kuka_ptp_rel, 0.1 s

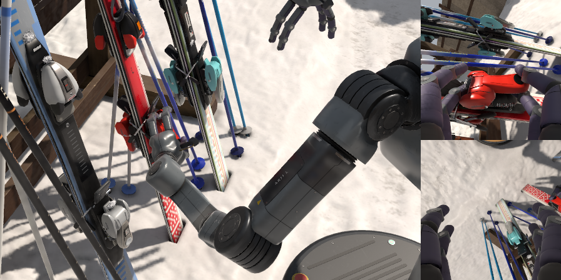R joints 87 33 -80 101 89 -98 -22, 631 -46 750, 0 0 -100, 0 100 0, 151, tips 22 -87 176, 22 87 176, -22 87 176, -22 -87 176. L joints -7 43 -21 82 -7 24 69, 690 338 481, 87 -46 -19, -36 -32 -88, 87, tips 22 53 176, 22 -53 176, -22 -49 177, -22 44 176. Torso joints 359. Camera -576 971 1630, 65 -40 -64, -47 -88 8

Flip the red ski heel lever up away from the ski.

L: PTP_REL {A1 -0.04, A2 -0.01, A3 0.05, A4 0.03, A5 -0.02, A6 0.00, A7 0.00}
L: GRIP(101.2)
L: SET_middle({middle_x 0.0, middle_y -2.1, middle_z 0.0})
L: SET_ring({ring_x 0.0, ring_y 2.4, ring_z -0.1})
